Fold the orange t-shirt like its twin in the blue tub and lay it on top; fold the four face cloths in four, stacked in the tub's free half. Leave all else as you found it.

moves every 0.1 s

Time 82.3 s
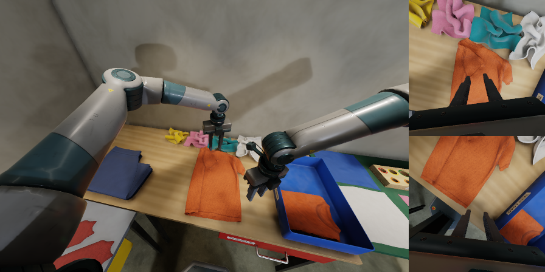C541 R546630310500600500594500534039e618519301 L512633377499600500599501517039e437538347

hold
hold
R501500505500504500500 L497500493500502499500
R505500513500507500500 L496500485500504499500
R511501527500510500500 L493499472500505500500
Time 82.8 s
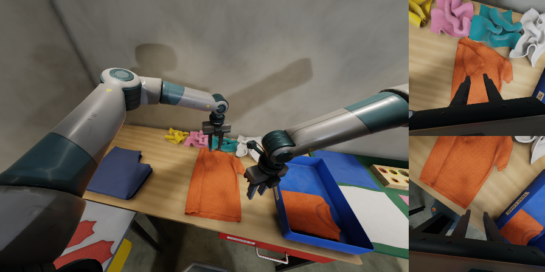C541 R547631312500600500595500530039e618519300 L512633375500600500599500515039e436538347

R515501539500511500500e508505496 L490499461501506500500
R519502550500511500500e508506497 L487499450500506500500
R522502557501511500500e505507499 L485499442500506500500
R523502561501511500500 L484499437499506500500
R522503561501512500500 L484499436499507500500
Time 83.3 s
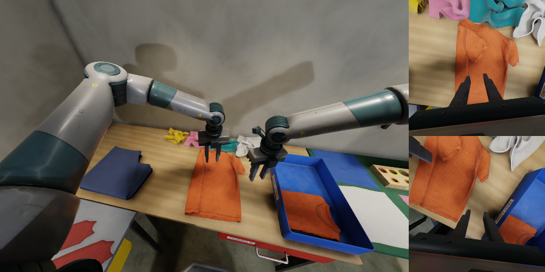C541 R555632333500600500599500516039e621522299 L506633355500600501600500507039e429534346

R519503555501512500500 L486499440499507500500e490491497
R515504547501511500500 L489500445499506500500
R509506538501510499500 L495502450499506500500
R504510531501508499500 L503506453499505500500
R499515527501507499500 L515512454500506500500
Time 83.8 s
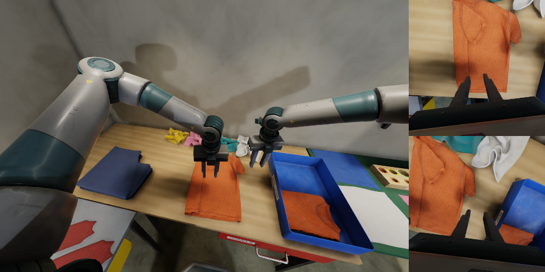C541 R560634351500600500600500501039e619527303 L504634334500600501600500498039e427531345

R496519525501506500500 L526518453500505501500
R494523523501506500500e482518517 L537523453500505501500
R492526522501506500500e480519518 L544526453499505500500
R491527520501506500500 L548528454499506500500
R489527518501506500500 L549529457500506499500e566527496
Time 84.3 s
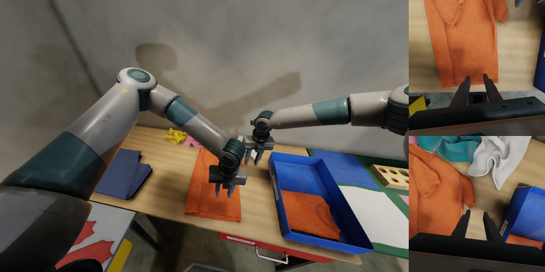C541 R558645360500600500600500493039e612534309 L519644316499600500600501491039e447538346

R490525515500506500500 L547528461500505499500e563525493
R490523513500507500500 L543525466500505499500e555524491
R493517510501507500500 L534519474500505499500
R494513506501506500500 L524513481500505499500
R496506503501504500500 L513507489
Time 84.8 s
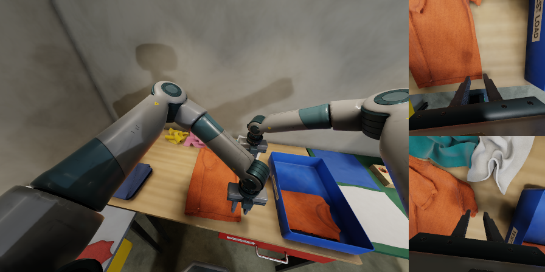C541 R555653365500600500599500484039e607540313 L534653305500600501599501484039e469546343

R497502501
L501500497500501500500
hold
L499499499
hold
R499503499 L499503500
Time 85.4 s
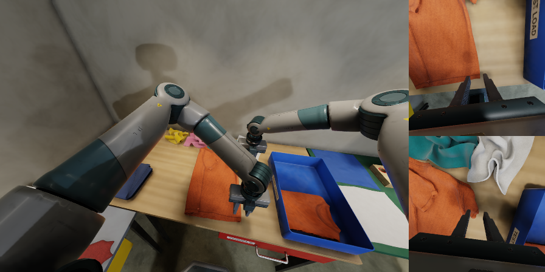C541 R554653365500600500599500483039e606541314 L535653304499600500598501482039e471547343

R499509498 L499509500
R498519498 L499519500
R498528498 L500528500
R497532498e498531503 L500532500
R497529498e500533502 L500530500
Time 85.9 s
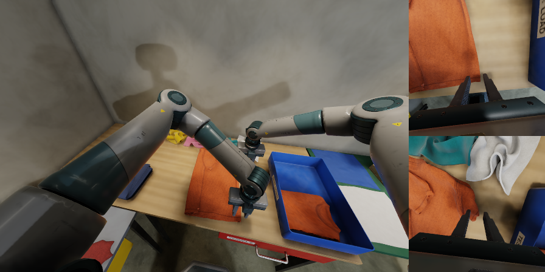C541 R554661365500600500599500483039e605547315 L535661304499600500598501483039e472553342

R498521498 L500522499
R499512498
hold
L499501499
hold
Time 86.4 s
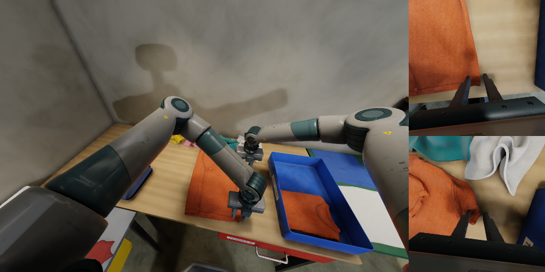C541 R554666365499600500599501483039e606553315 L535667304499600501598501482039e473558342

hold
R499501499500500499491 L498500499500500499491
R499501499500500499481 L497500500500500499481
R498501499 L494500500
R498501499499500499490 L493501501500500500490
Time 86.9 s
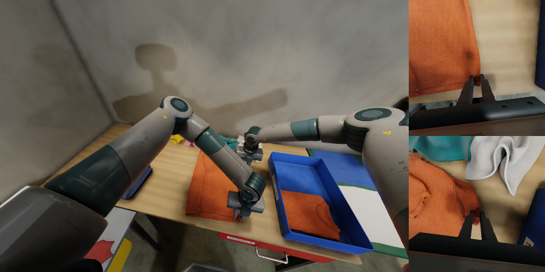C541 R554666365500600501599501483010e606553315 L535667305500600501598500482011e472558343

L491501501
R498501499499500500495 L491501501500500500495
R498501499500500500495 L491501501500500500495
L493501501
hold
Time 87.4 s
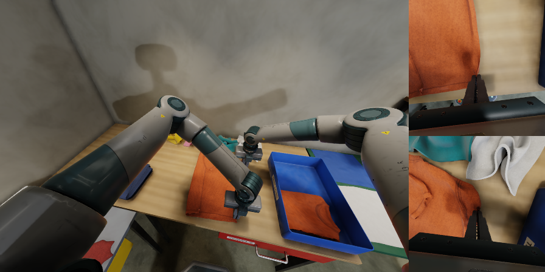C541 R553666365500600500598500483004e605553315 L532667305500600501598500482003e470558343

hold
R498501499500500500490
hold
hold
R498497499499500498500 L497498499500500498500
R496492500499500497500 L496496499499500496500
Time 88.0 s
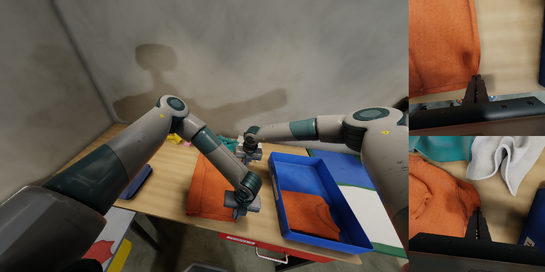C541 R553666365500600500598500483003e605553315 L532666305501600501598500482003e469557343

R493483501499500496500 L495491499499500495500
R489474502500500496500 L494487499499500494500
R485466502500500496500 L492483499499500494500
R483464502499500496500 L491482499499500493500
R482465504499500496500 L489482499499500493500
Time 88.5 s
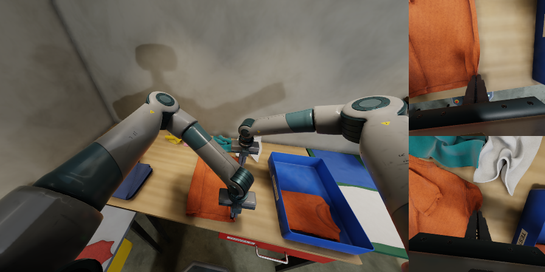C541 R548656366505600499598495483003e601546317 L529661305509600499598491482003e461555345

R481469504499500496500 L489484499499500493500
R480473504499500496500 L488486500499500493500
R478477504499500496500 L487488500498500492500e467496504
R475479505499500496500 L485489500498500492500
R472481505499500496500 L483489500498500491500
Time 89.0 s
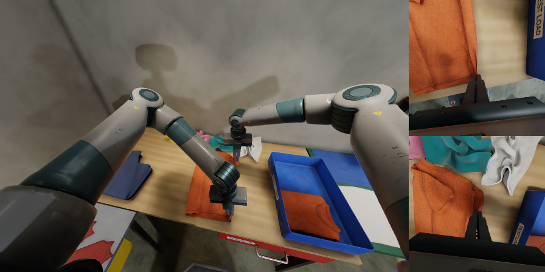C541 R540646368510599498598489483003e592540320 L525656305519598497597481483003e449553347

R469483506500500496500 L482490500498500491500
R468485505500500495500 L481492501498500491500
R468488505500500495500 L481493500498500491500
R469491505 L482495501499500491500
R471496506500500496500 L483497501499500490500
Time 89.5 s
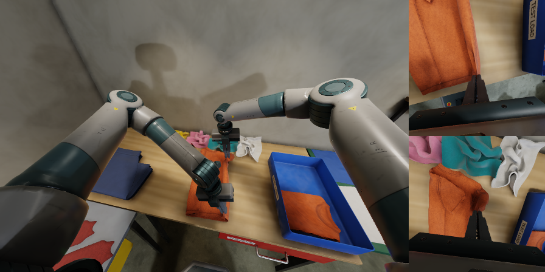C541 R528641371516599497597483483003e579538324 L518653306532595495593468483003e431555348

R471500506500500496500 L484499501499500490500
R472504505499500495500e456510507 L484501500498500491500
R472507505499500495500 L484503500498500491500
R472510505500500495500 L485504500498500491500
R473512504500499495500 L486505500499500490500
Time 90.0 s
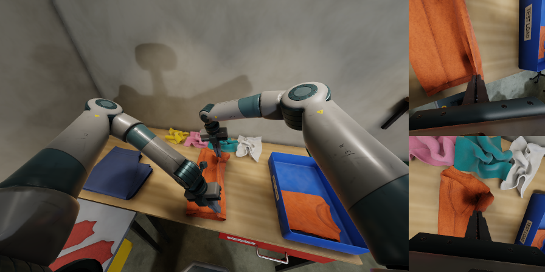C541 R517643374523597496596477483003e563542326 L511654306543590492588456484003e413560345

R474513504500499496500 L487506500499500490500e461512487
R475515504500500496500 L487506501499500491500e462512486
R476518505500500496500 L487508500498500491500e464512485
R476521505500500496500 L487510500498500492500
R476525505500500496500e460541495 L487512500498500491500
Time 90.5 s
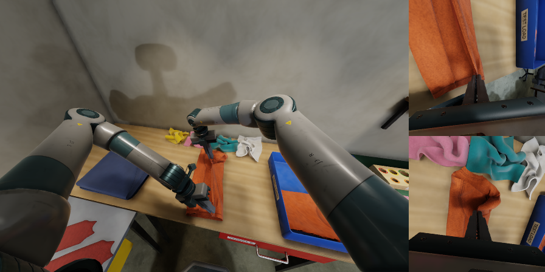C541 R507650376528596495594471484003e547550327 L506657307554583490582445485003e398566339

R477527505500500496500e460547493 L488514500499500492500e468520481
R482525504500500496500e463546491 L491512500499500492500e470521481
R487520502500500496500e466538490 L494510499499500492500e473520482
R493512500501500497500 L497505500e482513487
Le490506493
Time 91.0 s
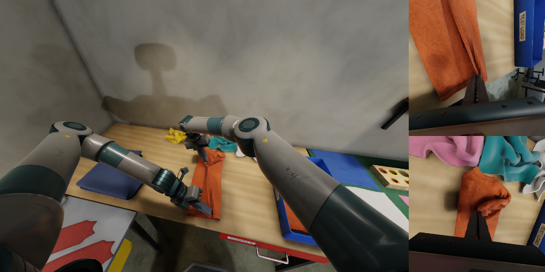C541 R501659378533594494593466484003e535565324 L503662308563577489576436486003e387574332

L500500499
R501499499
hold
hold
hold
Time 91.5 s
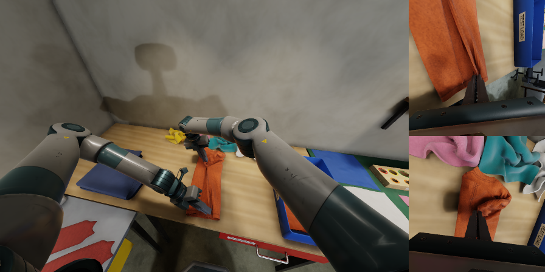C541 R500659378533594494593466483003e534566324 L503662308563577489576436486003e385575331

hold
R502498498 L502500498
hold
hold
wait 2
R503497498 L502497499500500501500
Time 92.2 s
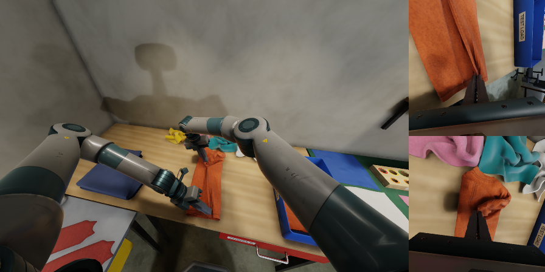C541 R501659378533594494593466483003e534565324 L503662308563577489576436486003e385575331

R506494497500500501500 L503495498500500502500
R511490496 L506492498501500503500
R514488495500500502500 L507491498501500504500
R515488495500500502500 L507491498501500505500
R514491495500500502500 L506493499
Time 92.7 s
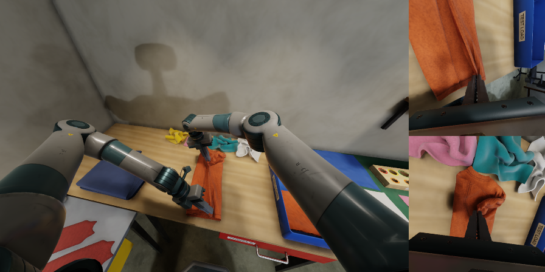C541 R504656377531595495593468484003e541562326 L505659307559580490579440486003e389573333

R512498495 L505498498500500501500
R510506496500500499500 L504504498500500498500
R507512496499500498500 L504509497499500496500
R505515497499500497500 L503510498499500495500
L502508498499500496500
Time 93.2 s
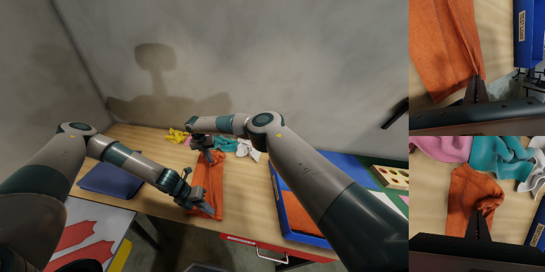C541 R508659376533594494593467484003e544562326 L506661307562578489577437486003e389575333

R502506498 L501504498500500497500
hold
hold
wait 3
L501499499
L502499499
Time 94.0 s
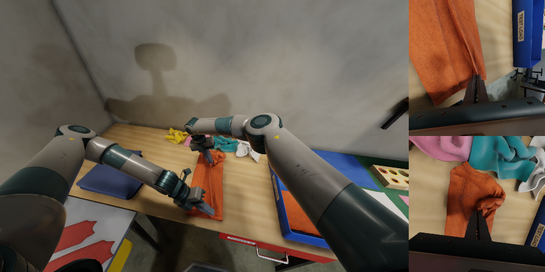C541 R508660376533594494593466484003e543564326 L506662307563577489575436486003e388577332

hold
hold
hold
R500498499501500500510 L500498499500500500510
R499497499501500500523 L498496499500500500523
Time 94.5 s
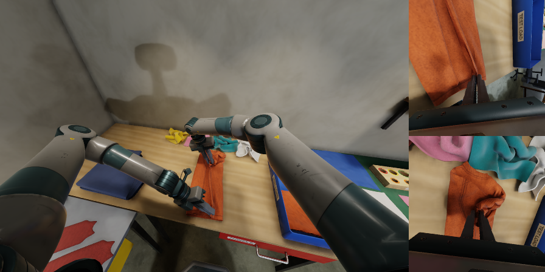C541 R508660376533594494593466484025e543564326 L506662307563577489575436486019e388577332

R498496500 L496494500
R496493500500500500500 L493491500
R494487500500500502500 L490488501500500503500e495479503
R492480500500500504504 L487485502501500505504e498473505
R493474500501500505500 L484482502501500507500
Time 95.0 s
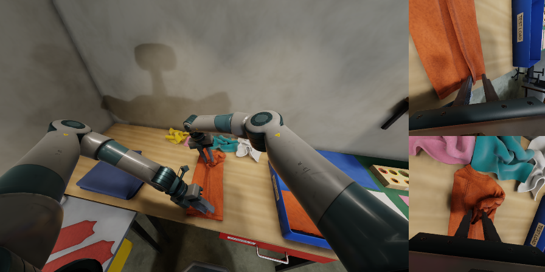C541 R505656376531595494593468484030e543562326 L503658308561578489577438486030e386572332

R494471500501499506500 L481480503501499508500
R497474499501497506500 L477478506500494511500
R499479498500495507503 L473477510498488513503
R504484497500493507500 L468476516497484515500
R507486496500492508500 L464475521497481516500
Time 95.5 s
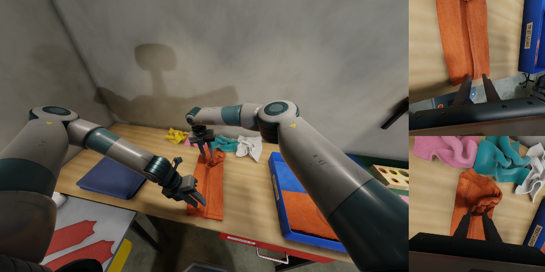C541 R504647376523597497597477489033e550554327 L492649312549587495587451497033e383560332

R511486494500491508500 L461474526497481516500
R513487493500491508503 L459473528497481516503e489454492
R514488492500491507500 L457473530496481516500e488454490
R515490492500491507500 L456473531496480516500e490456489
R516491492499491507500 L458474532496480517500e493462491
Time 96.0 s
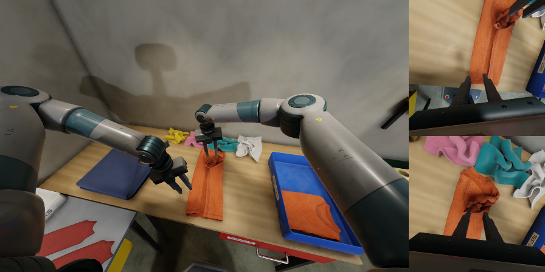C541 R509643374514599500599486501036e565549327 L475639324530595501593470523036e378543329

R515492493499491508500 L460476530496480517500e499467494
R514493493499491508500 L464478528497480517500e503471497
R512494494500491508504 L469481524497480516504e510475501
R509496494500491507500 L475486518497480516500e516478506
R506496496500492507500 L481490512497482516500
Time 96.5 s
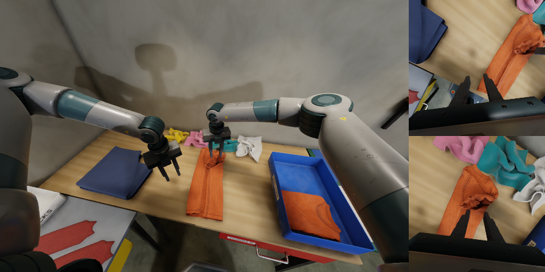C541 R514641372503600500599497513040e578548325 L462632334508600502587492550040e378532327

R503497497500494505500 L488494506498487512500
hold
hold
R500499499 L500499499500499501500
hold
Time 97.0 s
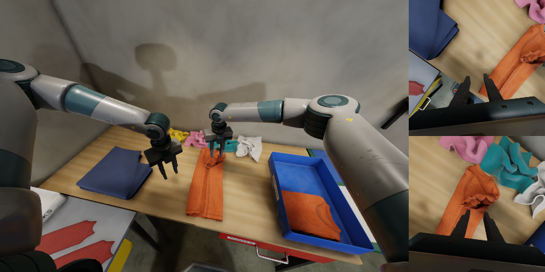C541 R514640371500600500598500518040e581548324 L460631336500600501582500557040e383528329

L501499499
hold
hold
hold
R500505500500505500503
R499512501500510500504
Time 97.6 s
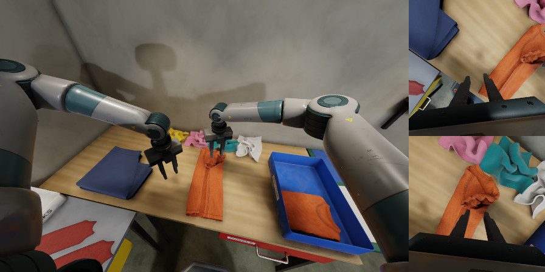C541 R514641372500600500599500517043e581549324 L460631336500600501582500557040e383528329

R497524503500514500500
R495532505500515500500
R494538506500515500500
R495540506500516500504
R496534505501516500500
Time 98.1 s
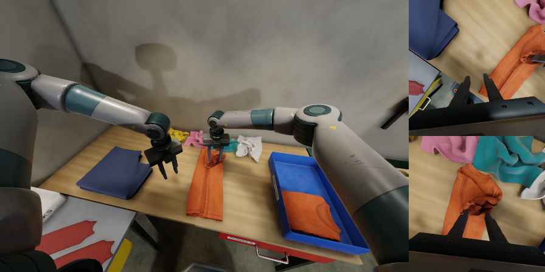C541 R512653374500600499600500497048e576557325 L460631336500600501582500557040e383528329

R497527504501515500500
R499515502501511500500
R499507501
hold
hold
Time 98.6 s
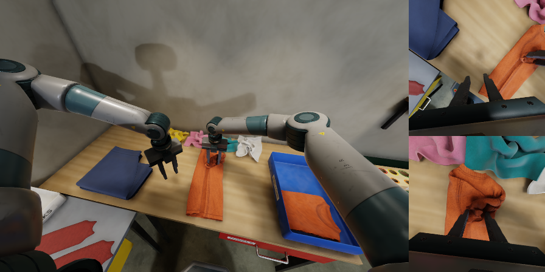C541 R511660375500600500599500483048e573562325 L460631336500600501582500557040e383528329

hold
hold
R501499498500500500484
hold
hold
R500499499
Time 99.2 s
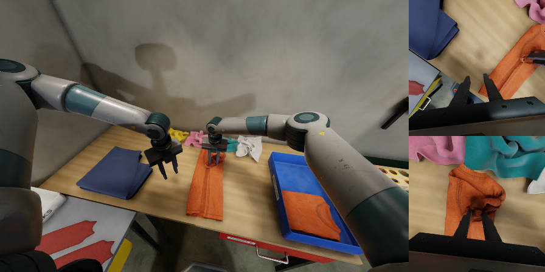C541 R511660375500600500598500483032e573562325 L460631336500600501582500557040e383528329

R500499499500500500484
hold
R500499499
R500499499500500500492
R500499499500500500492
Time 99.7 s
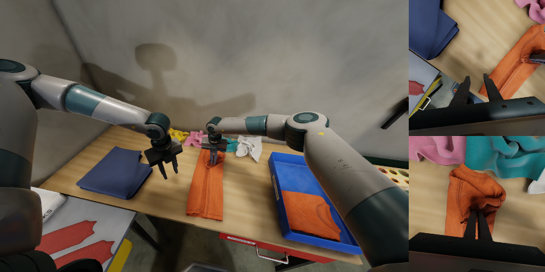C541 R511660375500600500598500483006e573562325 L460631336500600501582500557040e383528329

R500498499500500501495
hold
hold
R500499499
hold
hold
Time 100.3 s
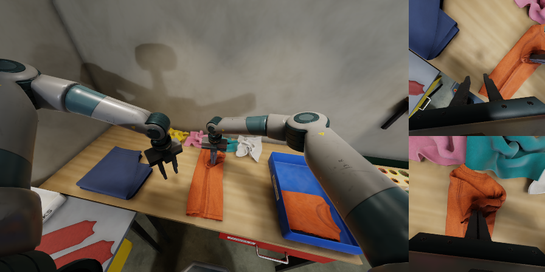C541 R511660375500600500598500483003e573562325 L460631336500600501582500557040e383528329

R500494499500498499500
R500489501500497498500
R499480503500495497500
R498475505500495497500
R497473507500495496500
